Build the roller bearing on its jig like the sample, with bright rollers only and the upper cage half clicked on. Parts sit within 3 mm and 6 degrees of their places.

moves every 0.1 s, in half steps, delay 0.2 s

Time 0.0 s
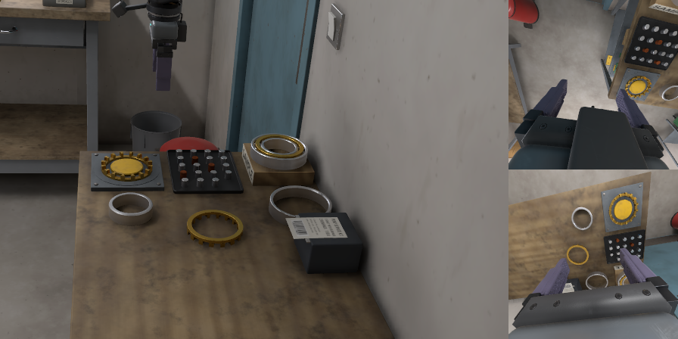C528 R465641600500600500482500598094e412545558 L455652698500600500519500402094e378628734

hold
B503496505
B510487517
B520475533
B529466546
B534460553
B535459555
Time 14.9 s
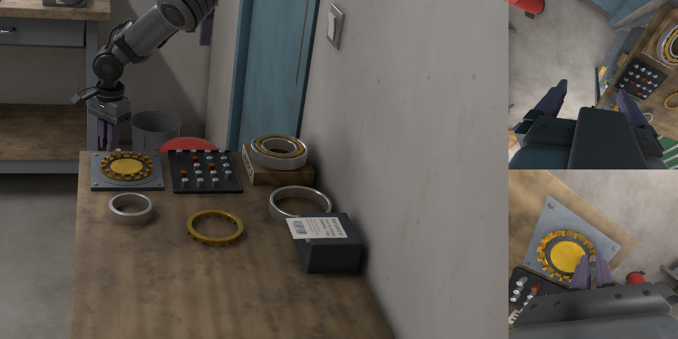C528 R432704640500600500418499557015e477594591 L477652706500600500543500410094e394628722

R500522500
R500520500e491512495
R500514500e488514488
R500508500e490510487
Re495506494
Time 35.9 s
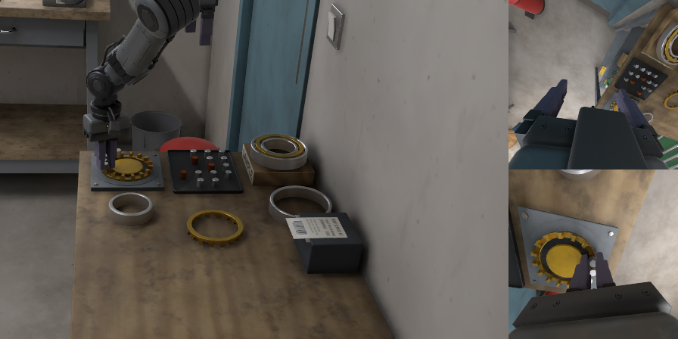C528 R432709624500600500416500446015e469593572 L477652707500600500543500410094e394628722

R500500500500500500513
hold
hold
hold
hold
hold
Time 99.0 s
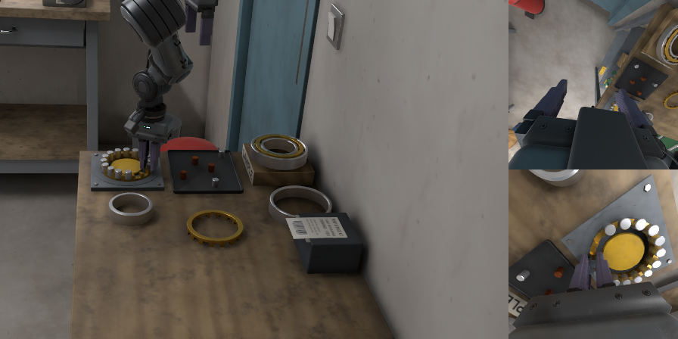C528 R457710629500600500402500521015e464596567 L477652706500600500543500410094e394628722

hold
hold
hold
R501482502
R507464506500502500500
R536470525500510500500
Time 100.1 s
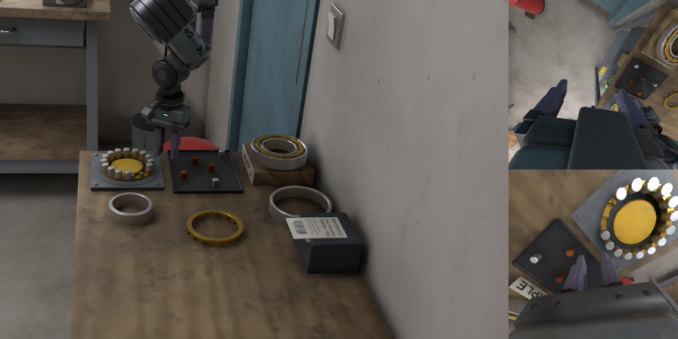C528 R469704639500600500405500531028e468596574 L477652707500600500543500410094e394628722

R579506565500518500500
R578506563500518500500
R569508554499516498500
R553510543499516498500
R532516527500514500500
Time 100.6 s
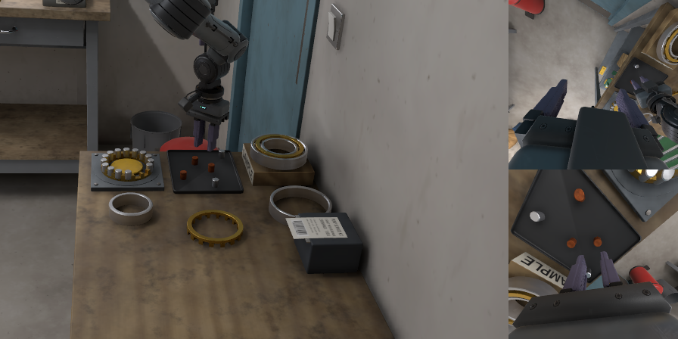C528 R492706656499600500412499547028e474600594 L477652706500600500543500410094e394628722

R517518512500510500500
R505516502499506498500
R500512500
hold
hold
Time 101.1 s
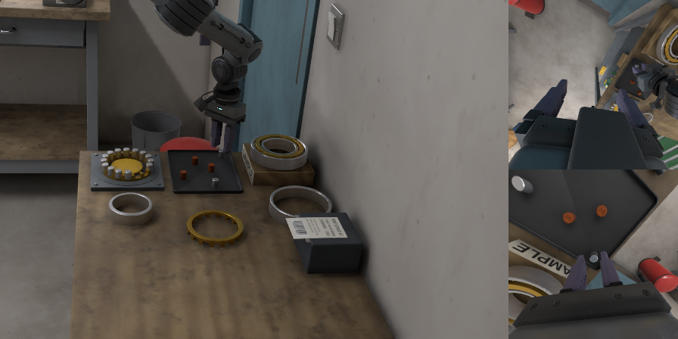C528 R500710663500600500417500556028e475602605 L477652706500600500543500410094e394628722

hold
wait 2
R502512499500500500485
R502522499
R498516501
hold
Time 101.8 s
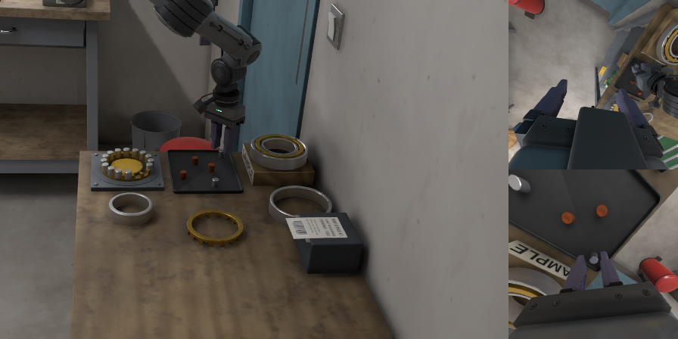C528 R500711663500600500417500556028e474603605 L477652706500600500543500410094e394628722

hold
hold
hold
R500482500e509486491
R496460497
R483446482
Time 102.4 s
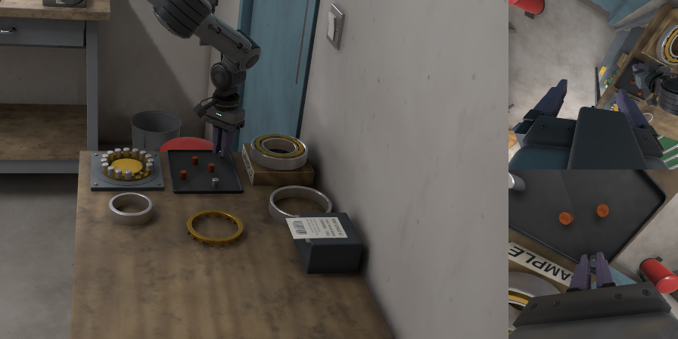C528 R500713663500600500417500556015e474604606 L477652707500600500543500410094e394628722

R459446464501500502500
R440464447
R430484440
R426496435
R426500435
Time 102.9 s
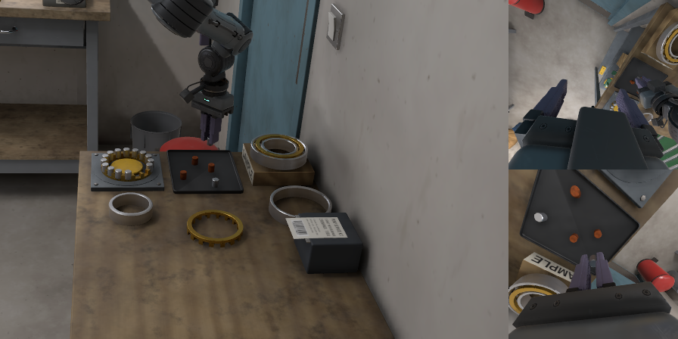C528 R490701654500600500417500556015e475598592 L477652706500600500543500410094e394628722

R426502435e477486436
R425502438
R427500437
R428500436
R436502444
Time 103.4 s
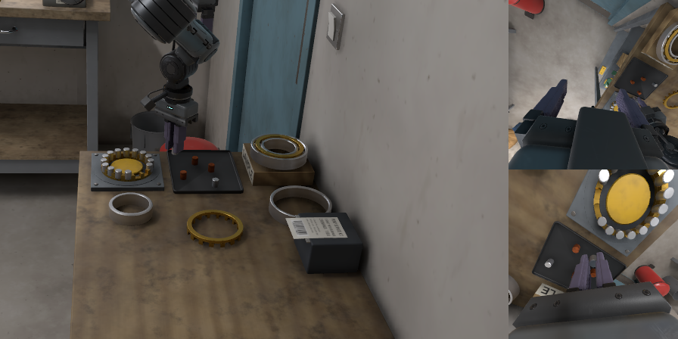C528 R469701637500600500417500556015e468595573 L477652707500600500543500410094e394628722

R448506456
R467510471
R482514486
R496514495
R500510500
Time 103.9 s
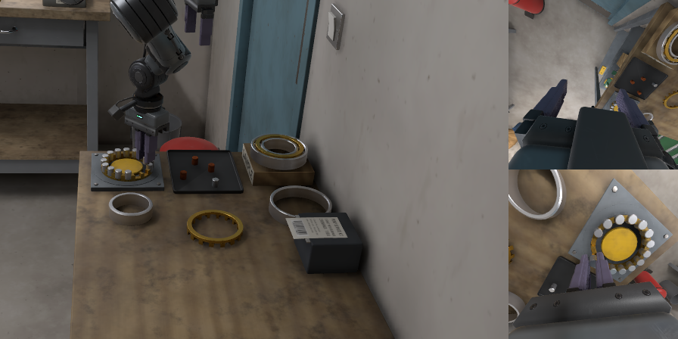C528 R455702624500600500417500556015e461592560 L477652706500600500543500410094e394628722

R500506500
hold
hold
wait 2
R500508500
R500516500
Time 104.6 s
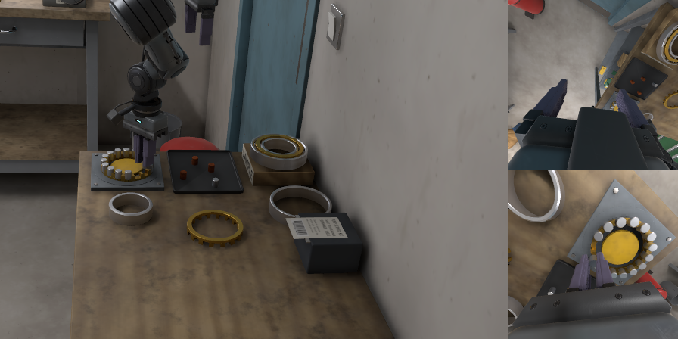C528 R455704624500600500417500556015e460593560 L477652706500600500543500410094e394628722

R498520501
R500520500
R502514499
R500510500
hold
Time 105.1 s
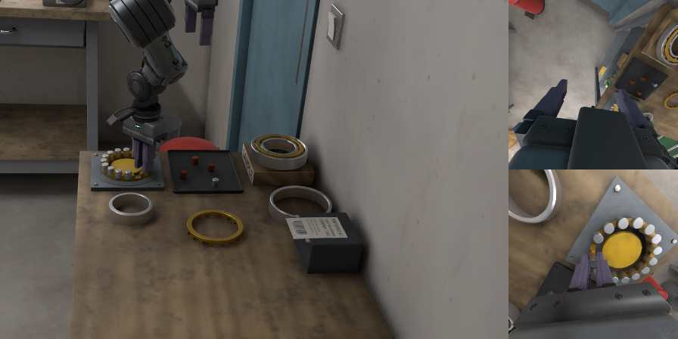C528 R455709624500600500418500557015e460595562 L477652707500600500543500410094e394628722

hold
hold
R500500500500500500513
hold
hold
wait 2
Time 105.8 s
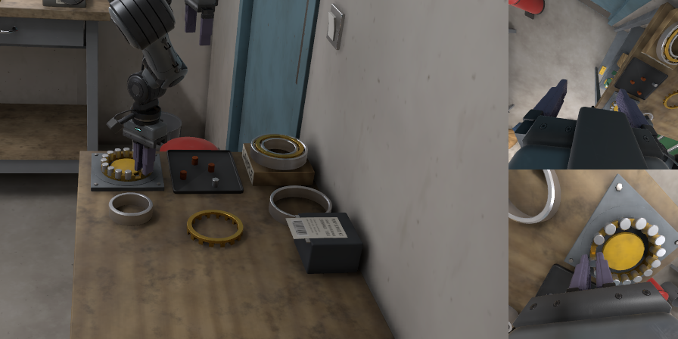C528 R455709624500600500417500556015e460595562 L477652706500600500543500410094e394628722

hold
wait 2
R500482500e508488498
R507464501498502501500
R535470499490508507500
R560486501482516513500
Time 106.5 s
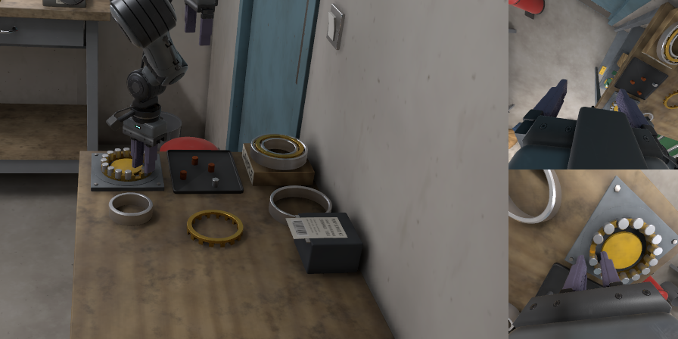C528 R455707624500600500418500557028e460594562 L477652707500600500543500410094e394628722

R574494503479518516500
R575498500479518516500
R574500498480520518500
R573502501482520517500e539502579
R574502503482518517500e545492592
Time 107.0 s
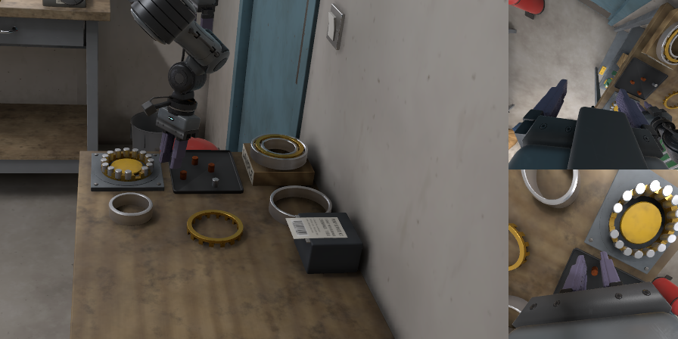C528 R472704624486598485427500568028e468596573 L477652706500600500543500410094e394628722

R573502501482518519500e540490600
R564504501484518518500e531494605
R555508499487514515500e520498610
R543512498488512512500e506508612
R530516497491510509500e491518604
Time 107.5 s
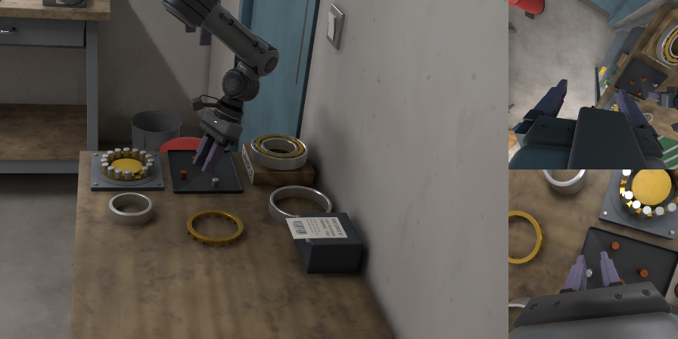C528 R491705625465590475440499580028e478595598 L477652706500600500543500410094e394628722

R517518499495506504500e484522578
R508514498e487514544
R504510498e493506519
hold
hold
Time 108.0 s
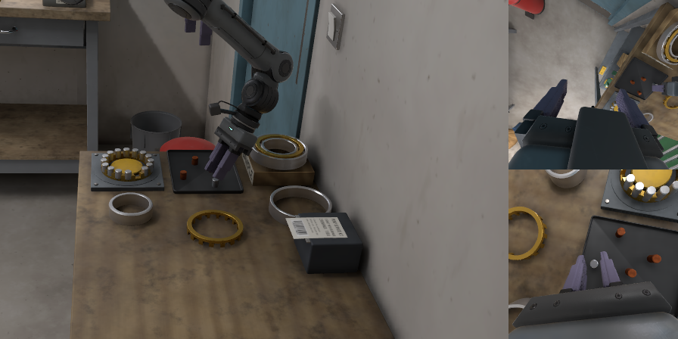C528 R497709624458587473445500584028e476599622 L477652706500600500543500410094e394628722

hold
hold
hold
R496514497498502501485
R499522498e471528551
R500516504500498500500e480518533
